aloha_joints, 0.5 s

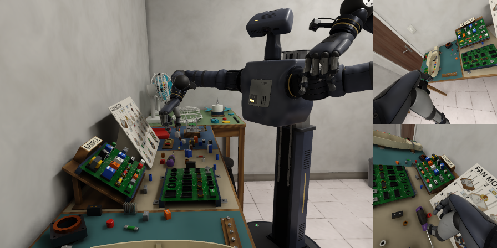R joints 96 60 -95 129 66 -64 69, 466 -154 146, -10 16 -98, 98 18 -7, 14, tips 15 27 124, 15 68 125, 7 44 74, -10 40 66, -22 39 60. L joints 71 114 -30 129 109 -82 24, 315 406 344, 0 0 -100, -100 0 0, 72, tips 15 12 123, 15 -106 124, 6 -44 75, -10 -40 66, -22 -39 60. Torso joints 637. Base. Camera 906 815 401, -45 -87 -21, -88 47 -3
[1.231, 1.992, -0.531, 2.244, 1.904, -1.428, 0.424, 0.75, 0.015, 0.012, 0.123, 0.015, -0.106, 0.124, 0.006, -0.044, 0.075, -0.010, -0.040, 0.066, -0.022, -0.039, 0.060, 1.670, 1.044, -1.666, 2.244, 1.151, -1.115, 1.198, 0.15, 0.015, 0.027, 0.124, 0.015, 0.068, 0.125, 0.007, 0.044, 0.074, -0.010, 0.040, 0.066, -0.022, 0.039, 0.060, 0.637, 0.000, 0.000, 0.000]

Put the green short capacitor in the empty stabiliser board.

[1.231, 1.982, -0.518, 2.235, 1.905, -1.445, 0.427, 0.75, 0.015, 0.012, 0.123, 0.016, -0.106, 0.124, 0.006, -0.043, 0.075, -0.010, -0.040, 0.067, -0.021, -0.039, 0.060, 1.405, 1.438, -1.427, 2.297, 1.071, -1.383, 1.534, 0.15, 0.016, 0.027, 0.124, 0.015, 0.068, 0.125, 0.007, 0.044, 0.074, -0.010, 0.040, 0.066, -0.021, 0.039, 0.060, 0.633, 0.000, 0.000, 0.000]
